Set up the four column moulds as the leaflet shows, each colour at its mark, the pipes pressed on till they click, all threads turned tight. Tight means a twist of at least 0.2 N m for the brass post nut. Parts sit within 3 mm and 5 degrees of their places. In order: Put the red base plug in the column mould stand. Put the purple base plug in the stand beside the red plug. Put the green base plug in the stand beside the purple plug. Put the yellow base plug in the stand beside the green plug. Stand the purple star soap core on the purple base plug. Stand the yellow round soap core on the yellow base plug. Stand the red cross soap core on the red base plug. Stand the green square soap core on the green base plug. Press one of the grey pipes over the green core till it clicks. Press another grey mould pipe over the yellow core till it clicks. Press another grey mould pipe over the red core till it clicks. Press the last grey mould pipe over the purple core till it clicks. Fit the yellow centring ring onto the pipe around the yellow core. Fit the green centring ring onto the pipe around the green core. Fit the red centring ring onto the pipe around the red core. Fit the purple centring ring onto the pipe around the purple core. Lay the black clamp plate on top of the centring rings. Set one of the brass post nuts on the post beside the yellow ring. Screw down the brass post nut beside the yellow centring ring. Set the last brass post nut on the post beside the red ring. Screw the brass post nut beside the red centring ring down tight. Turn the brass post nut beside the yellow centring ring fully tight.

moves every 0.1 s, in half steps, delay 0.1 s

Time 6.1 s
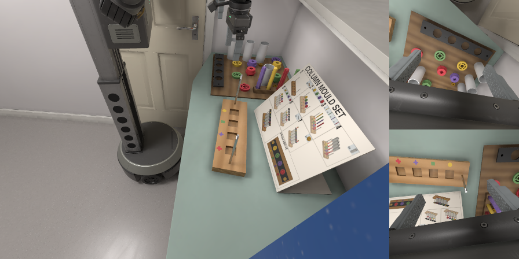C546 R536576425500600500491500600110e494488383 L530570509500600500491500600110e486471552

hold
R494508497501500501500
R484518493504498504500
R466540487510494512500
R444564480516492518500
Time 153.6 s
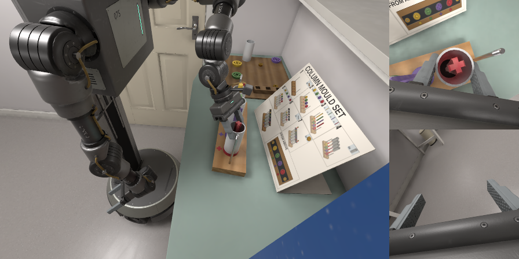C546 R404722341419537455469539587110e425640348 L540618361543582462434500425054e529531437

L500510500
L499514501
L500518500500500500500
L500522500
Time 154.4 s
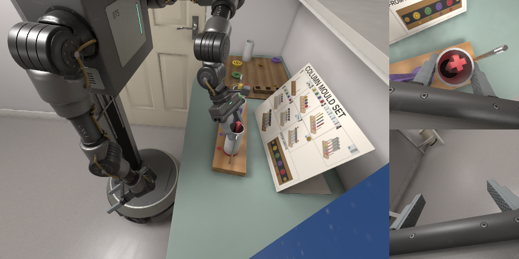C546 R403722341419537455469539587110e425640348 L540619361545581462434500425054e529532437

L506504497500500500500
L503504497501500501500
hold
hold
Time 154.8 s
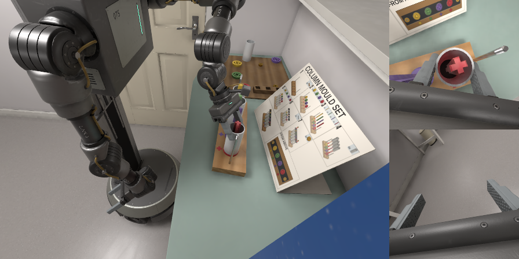C546 R404722341419537455469539587110e425640348 L540619360544581462434500424054e529532437

L499504501
hold
hold
hold
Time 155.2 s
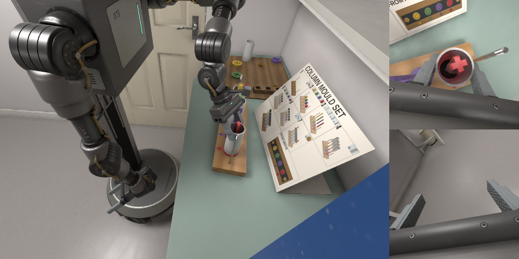C546 R404722341419537455469539587110e425640348 L540619361544581462435500424054e529532437

L500500500500500500500
hold
hold
hold
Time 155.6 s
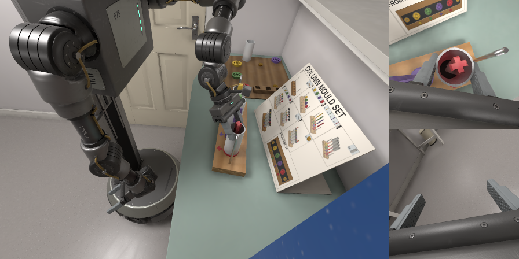C546 R404722341419537455469539587110e425640348 L540619361544581462435500424054e529532437

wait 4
L500500500500500500510
hold
hold
hold
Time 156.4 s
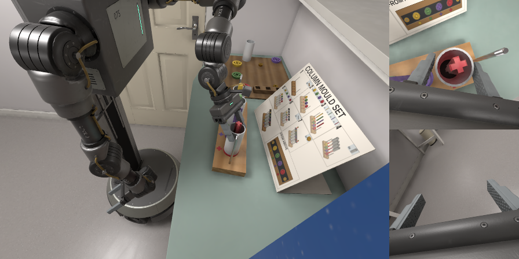C546 R404722341419537455469539587110e425640348 L540619361544581462435500424064e529532437

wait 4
L499500501501500501500
hold
L499500501501502501500
hold
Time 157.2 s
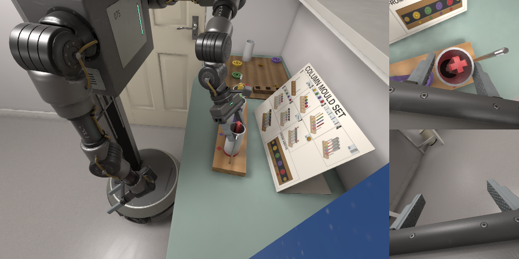C546 R404722341419537455469539587110e425640348 L540619361543582462434500425064e529532437

L500500503500500500500
hold
L500496500
L499484501
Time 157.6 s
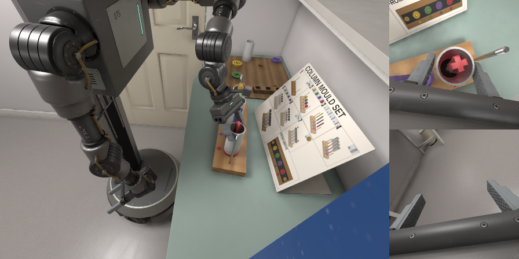C546 R404722341419537455469539587110e425640348 L540618361543582462434500425064e529532437

L499468501
L499448501
L502434510500498500500
L508428529501494501500
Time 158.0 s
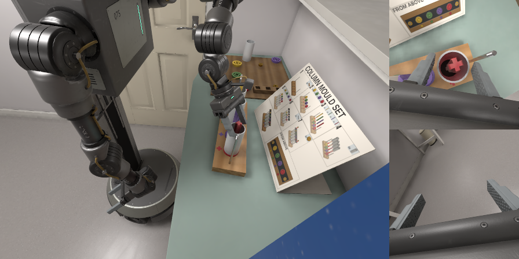C546 R404722341419537455469539587110e425640348 L540607362544582463435500424064e529525439

L517432558501488501500
L528446593501484501500
L537464618501482501500e522458590
L539480630502478504500e523468598
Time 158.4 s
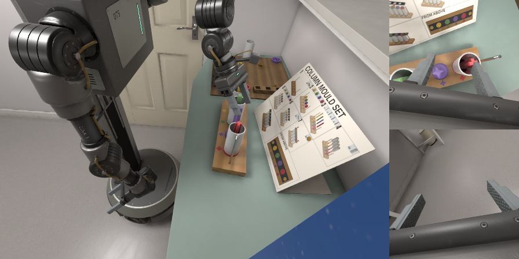C546 R404722341419537455469539587110e425640348 L545598378547582467442500418064e532515453

L541492635502476504500e520476601
L541500635503474503500
L541502635503472503503
L539504633503472506500
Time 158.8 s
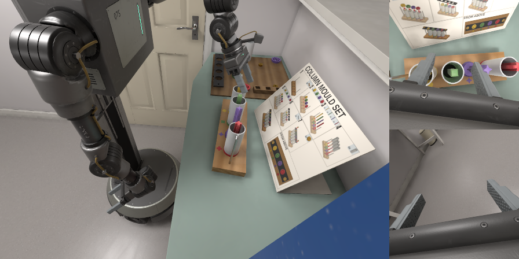C546 R404722341419537455469539587110e425640348 L553596405550584477458500409064e535512473

L539506636503470506500
L539508636502470504500e497498599
L538508635502468504500e489490594
L536508633502468504500e484494592
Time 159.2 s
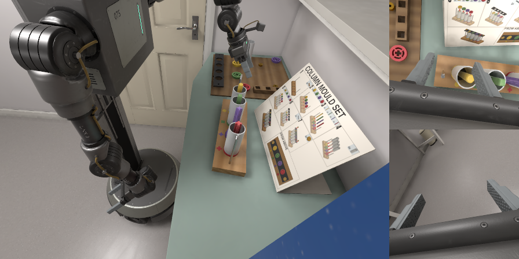C546 R404722341419537455469539587110e425640348 L562598433550586488478500402067e535511494

L535510632502468504500e483506597
L536512633502468504503e480514597
L536514633502466504500e479518593
L534516633502466504500e474520591
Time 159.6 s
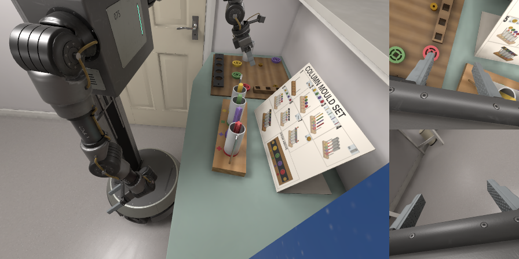C546 R404722341419537455469539587110e425640348 L569600461549587500501500400070e531513514

L534518633500468506500e470524587
L534518633500468506500e467528584
L534518633500468503500e465526577
L531520634500468503500e464526570
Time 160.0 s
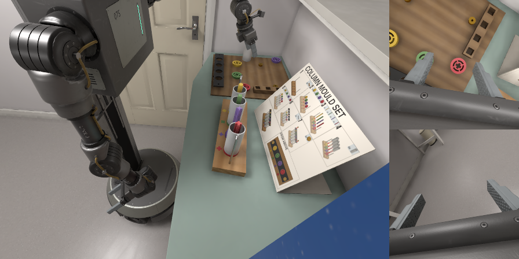C546 R404722341419537455469539587110e425640348 L577605492544589512527500404070e525519532

L531520631500470503500e465528563
L531518631500472503500e466526556
L531520631500472503500e467524549
L531520631499474501500e471526542
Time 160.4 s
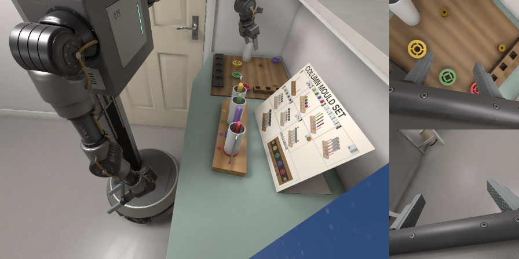C546 R404722341419537455469539587110e425640348 L583609519538590520546500411070e518524544

L531522631499476501500e474526536
L531522631499478501500e478534532
L529524627499480501500e488536522
L527524614499482501500e492534514
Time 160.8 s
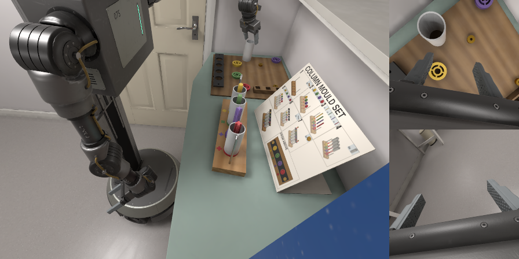C546 R404722341419537455469539587110e425640348 L589613542534591523557500418070e513531550

L524524591500488500500e503534506
L516522562500492500500e504526501
L509516534e503516500
L505506510501498499500
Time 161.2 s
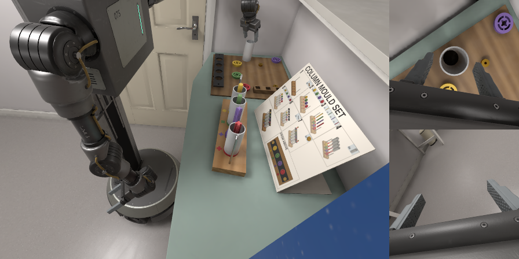C546 R404722341419537455469539587110e425640348 L592618557532592525563500422070e513536551

hold
L500498497
hold
hold
L504504498
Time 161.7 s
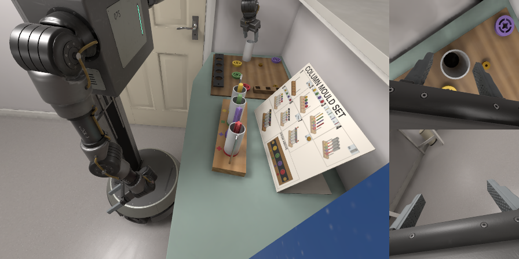C546 R404722341419537455469539587110e425640348 L592618557532591526563500422070e514536551

L508512494500502500500
L507528493
L504542496
L500540500
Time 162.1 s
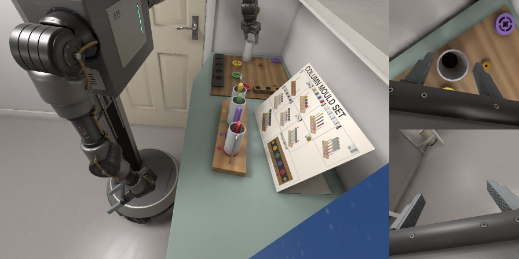C546 R404722341419537455469539587110e425640348 L593623556532591525562500422070e515539550

L499526501
L499512501
L499506499
hold
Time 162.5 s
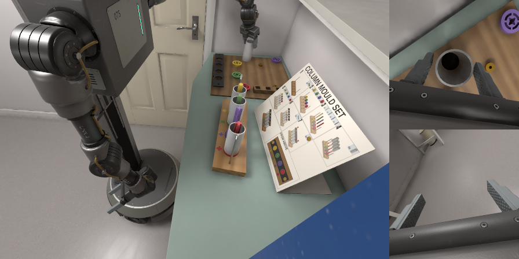C546 R404722341419537455469539587110e425640348 L593627556532591525562500422070e516541549

hold
L500500500499500501475
hold
hold
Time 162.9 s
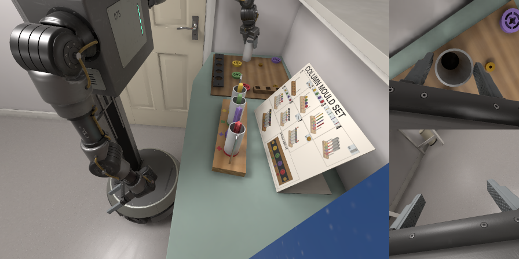C546 R404722341419537455469539587110e425640348 L593627556532592525562500422069e516541549

hold
L500500500
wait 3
L500486500
L500472494
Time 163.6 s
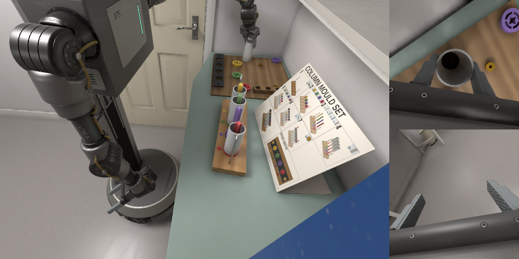C546 R404722341419537455469539587110e425640348 L593627556532592525562500422054e516540549

L495458470501506499500
L488452439501512499500
L482452406500518500500
L478456380499522501500
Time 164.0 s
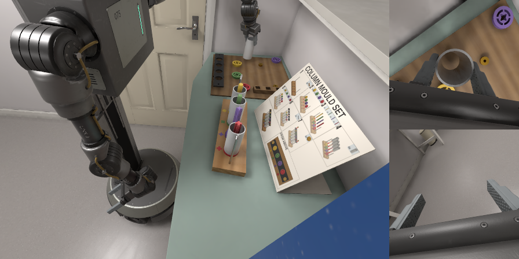C546 R404722341419537455469539587110e425640348 L592619548534591524558500419054e514536550

L476462368500526503500e512468481
L476466365501530501500e519468474
L474466365500534500500e522474471
L474466365499534501500e523474467
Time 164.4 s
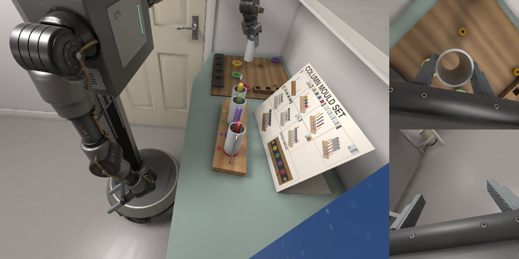C546 R404722341419537455469539587110e425640348 L587611522537591518541501409054e517530546

L472466366499536501500e526472461
L471460365499538501500e527470457
L467454369499540501500e523466458
L464448372499542501500e521450448
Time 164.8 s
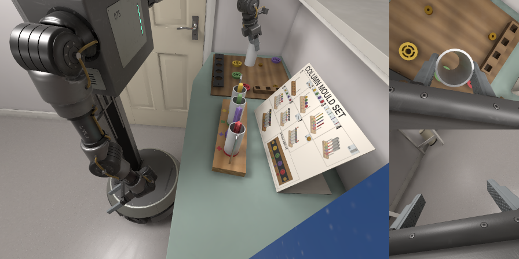C546 R404722341419537455469539587110e425640348 L581603495540591507517500401054e523524538

L463442377500542500500e515436446
L458436381500542500500e511438445
L457430385499542501500e506444450
L456428387499544501500
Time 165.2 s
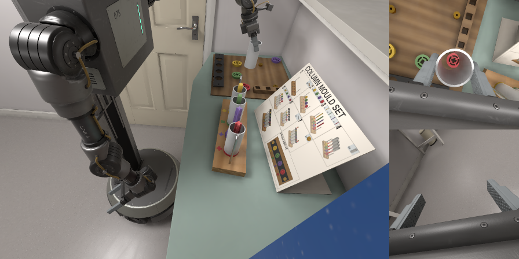C546 R404722341419537455469539587110e425640348 L573591470540591495487500401054e525512527

L456432387500542500500
L454442382500542500500
L454454374500542500500e511460425
L455466370499540501500e512466415
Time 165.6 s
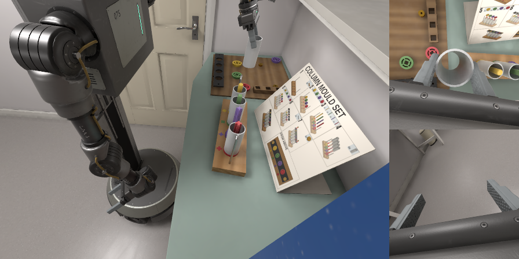C546 R404722341419537455469539587110e425640348 L564578446537591483458500409054e527503514

L457478368499538501500
L459488368499536501500
L461498367500534500500
L461504367500532500500
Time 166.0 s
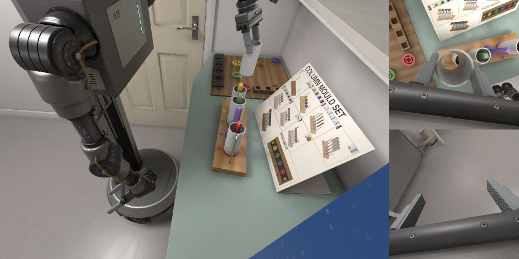C546 R404722341419537455469539587110e425640348 L555574419530592474435500424054e530499494

L461510367500530500500e505502389
L462512368500528500500e500504390
L467514381499524499500e496508400
L470516398497518500500
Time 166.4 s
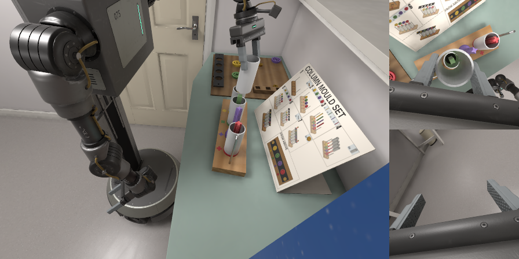C546 R404722341419537455469539587110e425640348 L547577392524592469421501439054e530500471

L480522431497512500500
L489530462
L495552487500502500500
L499572499
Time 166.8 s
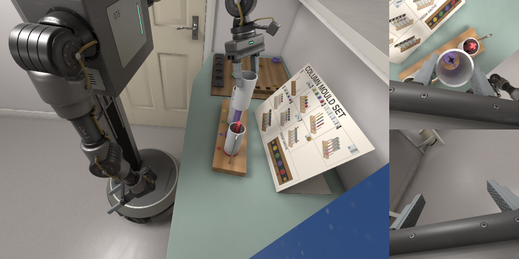C546 R404722341419537455469539587110e425640348 L543582379522592467417500445054e531505461

L501586501
L501592501
L499592501
L499586501
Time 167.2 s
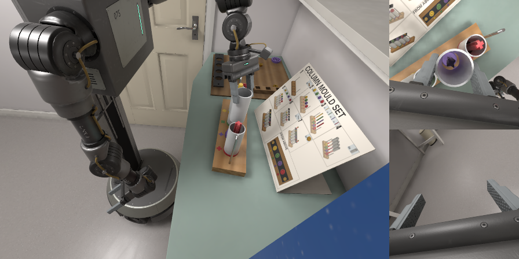C546 R404722341419537455469539587110e425640348 L543600379522592467417500445054e535518459

L499568501
L501546501
L501522501
L499506501
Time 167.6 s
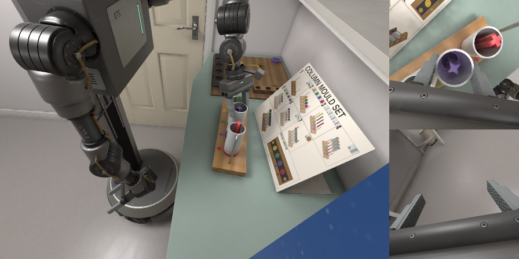C546 R404722341419537455469539587110e425640348 L543613379522592467417500445054e537526458

hold
hold
hold
L500500500
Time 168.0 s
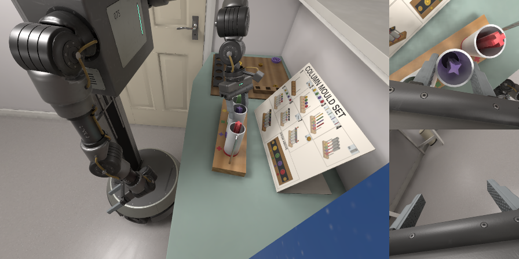C546 R404722341419537455469539587110e425640348 L543613379522592467417500445054e537525458

L500504500497500500500
L499506501
L500508503
L500510503
L500512500
